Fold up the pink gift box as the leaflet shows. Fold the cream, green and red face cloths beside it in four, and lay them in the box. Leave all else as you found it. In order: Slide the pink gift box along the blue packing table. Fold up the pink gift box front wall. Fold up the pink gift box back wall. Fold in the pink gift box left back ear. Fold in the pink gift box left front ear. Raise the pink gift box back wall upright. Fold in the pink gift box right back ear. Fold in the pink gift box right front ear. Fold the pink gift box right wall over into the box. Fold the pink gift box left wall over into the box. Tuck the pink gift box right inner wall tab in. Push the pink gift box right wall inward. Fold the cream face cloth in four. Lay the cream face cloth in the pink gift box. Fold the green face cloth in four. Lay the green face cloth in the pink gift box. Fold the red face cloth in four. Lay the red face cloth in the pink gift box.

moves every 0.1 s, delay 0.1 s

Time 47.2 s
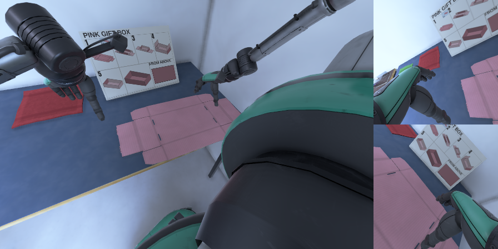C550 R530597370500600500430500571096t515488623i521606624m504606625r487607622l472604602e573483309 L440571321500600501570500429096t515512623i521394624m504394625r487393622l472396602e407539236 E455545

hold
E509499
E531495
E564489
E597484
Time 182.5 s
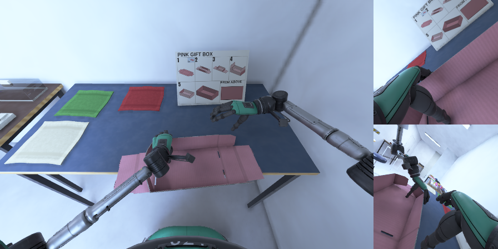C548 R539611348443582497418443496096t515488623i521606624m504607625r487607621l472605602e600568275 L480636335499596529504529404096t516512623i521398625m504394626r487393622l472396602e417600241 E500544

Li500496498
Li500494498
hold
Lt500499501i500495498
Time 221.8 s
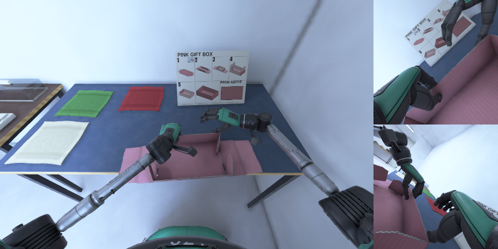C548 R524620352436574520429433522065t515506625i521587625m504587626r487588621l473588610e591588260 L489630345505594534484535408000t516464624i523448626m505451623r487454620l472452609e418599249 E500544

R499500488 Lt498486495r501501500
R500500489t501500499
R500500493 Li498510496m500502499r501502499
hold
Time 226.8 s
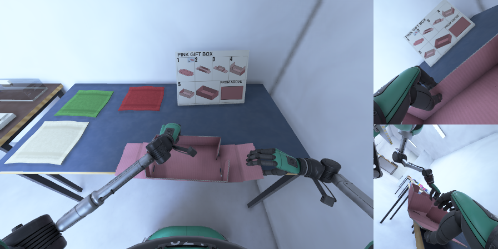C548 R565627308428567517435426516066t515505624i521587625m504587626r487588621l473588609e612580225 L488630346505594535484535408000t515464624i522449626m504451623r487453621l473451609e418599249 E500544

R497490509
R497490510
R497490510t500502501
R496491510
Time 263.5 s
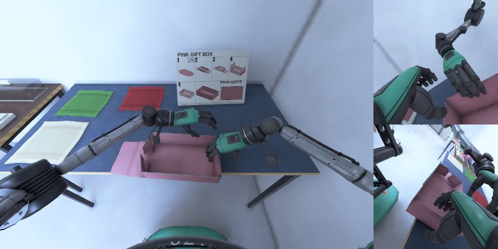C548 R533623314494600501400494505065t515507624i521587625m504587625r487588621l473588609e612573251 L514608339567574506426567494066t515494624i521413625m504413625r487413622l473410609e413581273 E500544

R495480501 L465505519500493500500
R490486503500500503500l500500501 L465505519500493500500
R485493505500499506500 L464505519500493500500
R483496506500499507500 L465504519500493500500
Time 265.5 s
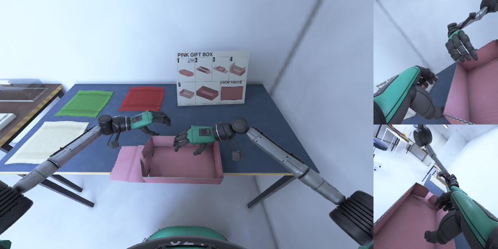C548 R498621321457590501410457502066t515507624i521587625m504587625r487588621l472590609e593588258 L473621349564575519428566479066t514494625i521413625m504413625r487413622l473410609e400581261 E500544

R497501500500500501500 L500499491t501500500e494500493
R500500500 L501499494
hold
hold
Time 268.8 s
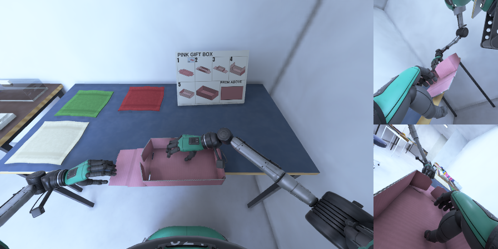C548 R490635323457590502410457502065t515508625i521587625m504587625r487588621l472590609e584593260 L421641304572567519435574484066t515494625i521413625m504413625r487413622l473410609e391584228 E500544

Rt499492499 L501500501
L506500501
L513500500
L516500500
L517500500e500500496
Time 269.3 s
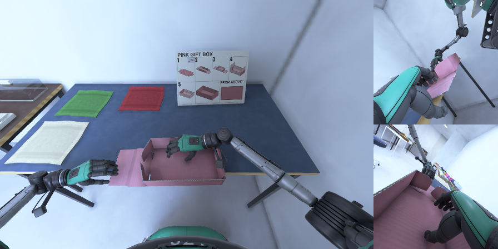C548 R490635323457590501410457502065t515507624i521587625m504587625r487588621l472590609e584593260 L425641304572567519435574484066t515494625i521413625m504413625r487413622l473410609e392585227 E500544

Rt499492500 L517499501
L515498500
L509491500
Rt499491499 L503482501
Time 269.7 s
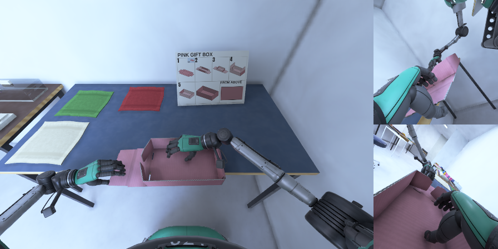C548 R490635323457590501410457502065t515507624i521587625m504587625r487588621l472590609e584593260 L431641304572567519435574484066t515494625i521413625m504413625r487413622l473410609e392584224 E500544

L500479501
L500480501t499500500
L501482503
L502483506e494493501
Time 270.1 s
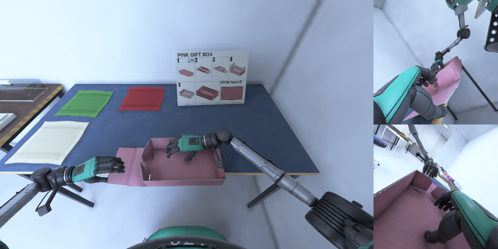C548 R490635323457590501410457502066t515507624i521587625m504587625r487588621l472590609e584593260 L432632304571567519435574484066t515494625i521413625m504413625r487413622l473410609e389581221 E500544

L504482511e494494505
L505482514t499499499e496496507
L505485514
L504489512t499498500
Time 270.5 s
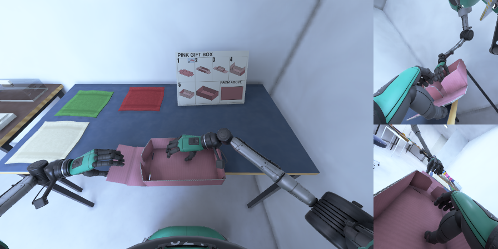C548 R490635323457590501410457502066t515507624i521587625m504587625r487588621l472590609e584593260 L433625308572567519435574484067t515495624i521413625m504413625r487413622l473410609e387579224 E500544

Rt499492500 L504491511t500497500
Rt500493500 L504491511
L509486515500502501500
L514482518500504502500t499496500
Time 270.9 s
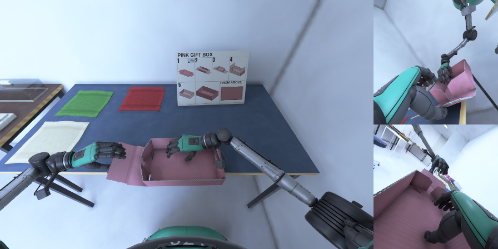C548 R490635323457590502410457502066t515507624i521587625m504587625r487588621l472590609e584593260 L435621313572567518435574484067t515495624i521413625m504413625r487413622l473410609e387579227 E500544

L517480518500505502500t499496501
L519481515499505502500t499496501
L522483512499505502500t499496501e498497515
L523485509500504502500
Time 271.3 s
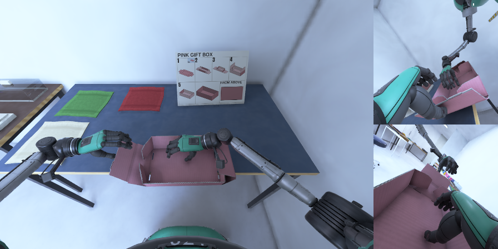C548 R490635323457590502410457502065t515507624i521587625m504587625r487588621l472590609e584593260 L442612319571570513431572488066t515494625i521413625m504413625r487413622l473410609e387578235 E500544

L523487505500504502500
L525488503500504502500
L526491502500505502500
L525493502500505502500
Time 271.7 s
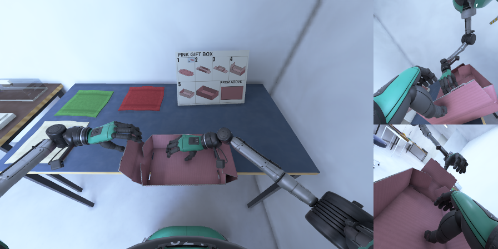C548 R490635323457590502410457502065t515507624i521587625m504587625r487588621l472590609e584593260 L453607321569572508428569493065t515493625i521413625m504413625r487413622l473410609e388579239 E500544

L522495501500504502500
L520497501500502502500t499499499
L517498501
L515499501t500500499
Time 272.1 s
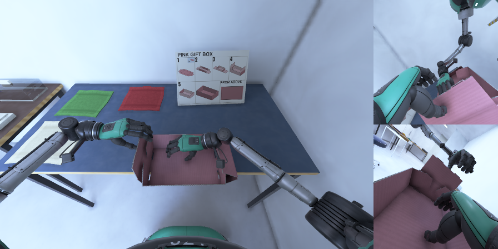C548 R490635323457590502410457502065t515507624i521587625m504587625r487588621l472590609e584593260 L462605321567574504426567496064t515492624i521413625m504413625r487413622l473410609e389580242 E500544

L509500501
Lt500499500
Rt499492499
L500500500
R500506499t499499500i500497500m500497500r500497500l500498500
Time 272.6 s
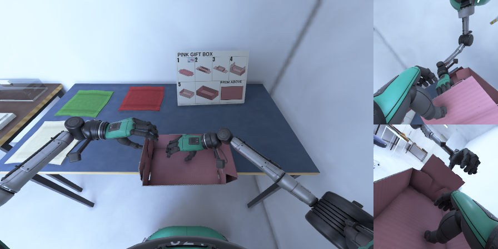C548 R490635323457590502410457502065t515507624i521587625m504587625r487588621l472590609e584593260 L465605321567574505426567496065t515493624i521413625m504413625r487413622l473410609e390580242 E500544

R500503499t500503501i500495500m500495500r500495500l500496500 L494501500500501500500t500499501e498496501
R500499499t500504501i500495500m500495500r500495500l500496500 L488502500500501499500e497495500
R499496500t500504500i500495500m500495500r500495500l500495500 L485502500
R499493500t500504500i500495500m500495500r500495500l500495500 L484503500500501499500t501500500
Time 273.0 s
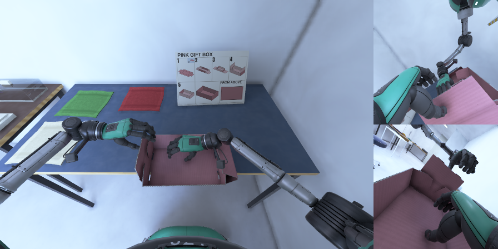C548 R490635322457590501410457502058t515510625i521582625m504582625r487583621l473585609e584593259 L461605321567574504426567497065t514493625i521413625m504413625r487413622l473410609e389579242 E500544

R502495500500500500500t500504500i500495500m500495500r500495500l500495500 L485502499
R505499500500500499500t500504500i500495500m500495500r500495500l500495500 L485501499500501499500
R505501500t500504500i500495500m500495500r500495500l500495500 L485502499
R505502499500499499500t500504500i500495500m500495500r500495500l500495500 L485502500500501499500t500501500
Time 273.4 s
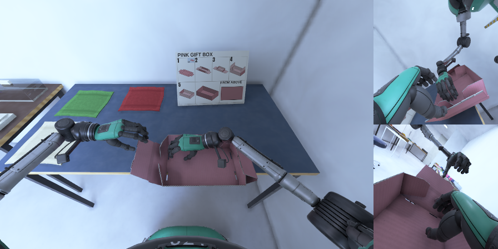C548 R491634323457590501410457502045t515515624i521575625m504575625r487576621l473578609e585593259 L454606320568573503427568498065t515493625i521413625m504413625r487413622l473410609e388579241 E500544

R505502499t500504500i500495500m500495500r500495500l500495500 L485502500
R505502500500500498500t500505500i500495500m500495500r500495500l500495500 L484502499500501499500
R505502500500500498500t500505500i500495500m500495500r500495500l500495500 L483503499
R504502499t500505500i500495500m500495500r500495500l500495500 L482504499499501499500
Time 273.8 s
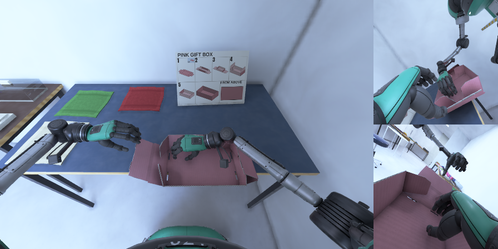C548 R494635322459591501409459502033t515521624i521569625m504569625r487569621l473571609e586592259 L447607320569572503428569499066t515494625i521413625m504413625r487413622l473410609e388578241 E500544

R504502499500499499500t500505500i500495500m500495500r500495500l500495500 L480504499
R505502500t500505500i500495500m500495500r500495500l500495500 L480504499
R505501500500500498500t500505500i500495500m500495500r500495500l500495500 L480504499500500500500e496495501
R505501500500500498500t500505500i500495500m500495500r500495500l500495500 L480504499500500499500
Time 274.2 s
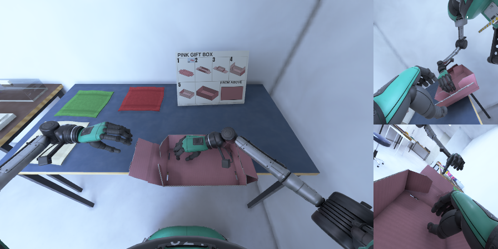C548 R496636322461592501408461501021t515526625i521563625m504562625r487563621l473565609e587592259 L439609320570571502429570498066t515494625i521413625m504413625r487413622l473410609e387577241 E500544

R505502500t500505500i500495500m500495500r500495500l500495500 L480503499
R504502499500499499500t500505500i500495500m500495500r500495500l500495500 L481503499
R502501499t500505500i500494500m500495500r500495500l500495500 L480504499500501500500
R501501500t500506500i500494500m500495500r500495500l500495500 L480504499
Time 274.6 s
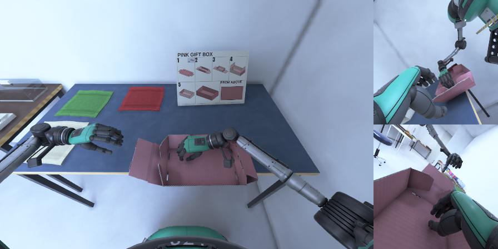C548 R497637322462593500407462500009t515533625i521556626m504556625r487556622l473558609e588591259 L430610319571570502430571499066t515494625i521413625m504413625r487413622l473410609e387576242 E500544

Rt500506500i500494500m500495500r500495500l500495500 L481504499500501499500
R500501500t500506500m500496500r500496500l500496500 L481504499
Rt500506500 L482506498
R500501500t500503499i500498499 L484509498500500501500
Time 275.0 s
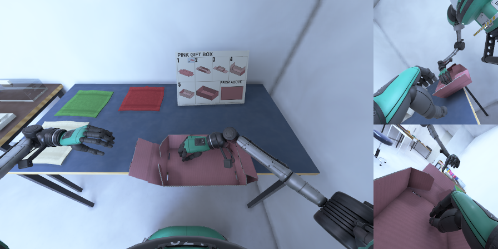C548 R498637322462593500407462500000t515539625i521551626m504551626r487552622l473554609e588591259 L423612319572570501430572499066t515494625i521413625m504413625r487413622l473410609e387576244 E500544

R500503500t500508497i499495498m500498499 L488514498500500503500
R500504499t501515494i499491496m500496498 L491519497500500504500
R500505499t501510497i499494498m500497499 L495522497500500504500
R500505500t501503499i500497499m500499500 L498523499500500503500
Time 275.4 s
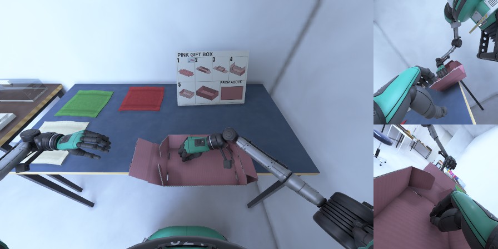C548 R498638322462593500407462500000t515542624i521551625m504549625r487551622l473553609e587592259 L418619318569572501428569499066t515494625i521413625m504413625r487413622l473410609e388577245 E500544

R500505500 L501524500e506504508
R500505500t501502499i500497499 L502522500500500502500
Rt501511495i499492496m500497498 L501514500
Rt502520491i499486494m501494497
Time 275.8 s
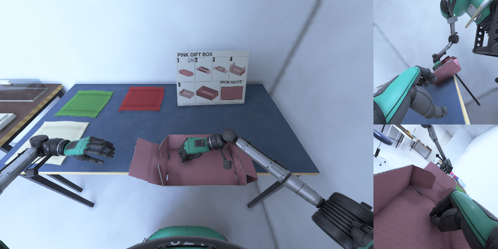C548 R497639322462593500407462500000t515543623i521552626m504549625r487551622l473553609e587592259 L418629318567574501426567499066t515494625i521413625m504413625r487413622l473410609e390579248 E500544

Rt503524488i498485493m501494496
Rt503519490i498487494m501495497
Rt501509496i499492497m500497499
Rt503517492i500486494m500495498 L500500500
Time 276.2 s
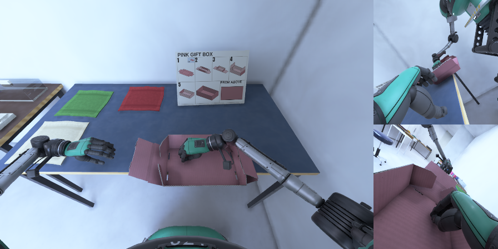C548 R497640322462593500407462500000t515546622i523552626m504549624r487551622l473553609e587592259 L418629318567574501426567499066t515494625i521413625m504413625r487413622l473410609e391579249 E500544

R500496500t503520490i497485493m500494497 L503500500
R501487500 L508500500
R507484500i497485493 L511500501
R518491499t504520490 L512499500
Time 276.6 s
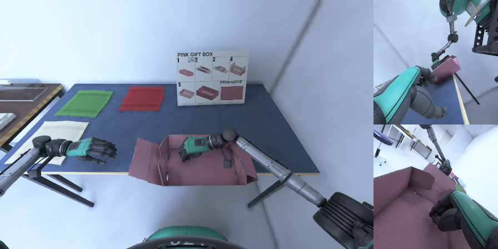C548 R499636322463593500407463500000t514547621i522551625m503549625r487551622l473553609e589591259 L421629318567574501426567499066t515494625i521413625m504413625r487413622l473410609e391579247 E500544

R525498498i497485493e517493494 L513499500500501500500
R528501498 L513500500
R529501498 L513500501
R529501498 L512500501
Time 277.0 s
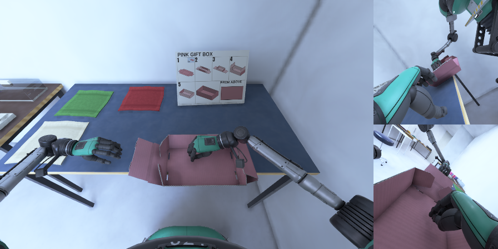C548 R510636321462593501407462500000t514549621i524549625m503549625r487551622l473553609e595588255 L426629318567575500425567500066t515494625i521413625m504413625r487413622l473410609e391580246 E500544

R522502499t503511495i496490496m501496498 L512500500
R510506499t501503499i497495498m501498499 L512500500
R502508500t500495501i498499500m500501500 L512500500
R499509500t500495501 L512500501
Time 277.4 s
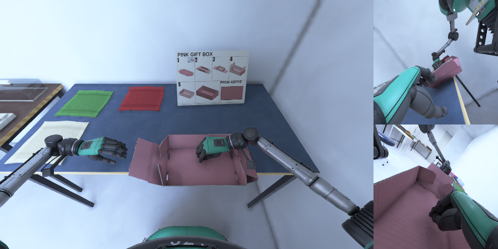C548 R516638321462593500407462500000t514547622i523551626m504549625r487551622l473553609e597588253 L431629318567574501426567500066t515494625i521413625m504413625r487413622l473410609e392582245 E500544

R500509500i499498499 L512499501
R500508499i499498499 L512499500
R500507499 L510500500
Rt501502500i499496499m500499500
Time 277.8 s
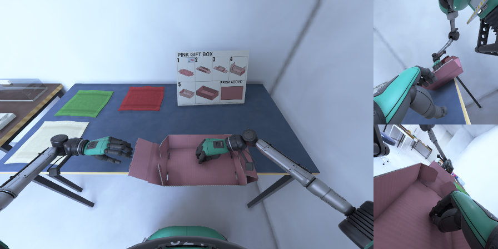C548 R516640321463593501407463500000t514546621i523552626m504550624r487551622l473553609e596588254 L436629318567575501425567500066t515494625i521413625m504413625r487413622l473410609e393583245 E500544

Rt502511495i498490496m501496498 L501500501
Rt503520490i497484493m501493497
hold
R501505499t504519491
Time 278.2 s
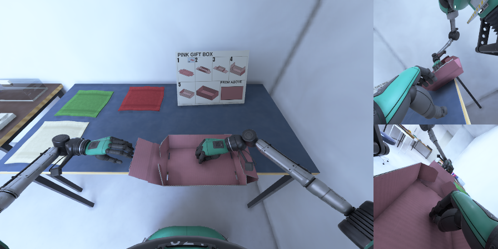C548 R516640321463593501407463500000t514549621i523550625m504549624r487551622l473553609e596588254 L436629318567574501426567500066t515494625i521413625m504413625r487413622l473410609e393583245 E500544

L501500500
L504502500
L507504500
L508505499
Rt503514493i497488495m501495498 L509503499
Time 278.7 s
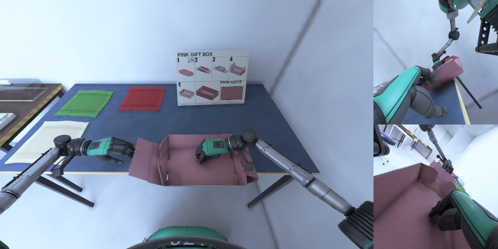C548 R516640321462593501407462500000t514550621i523550625m504549624r487551622l473553609e596588254 L438630318567574501426567500066t515494625i521413625m504413625r487413622l473410609e394584245 E500544

Rt502506497i498493497m500497499 L514492498e496497495
Rt500498500i498498499m500499500 L519481497e492494491
Rt500494501i498500500m500500501 L522478498e493495492
Rt500495501m500501501 L524480499
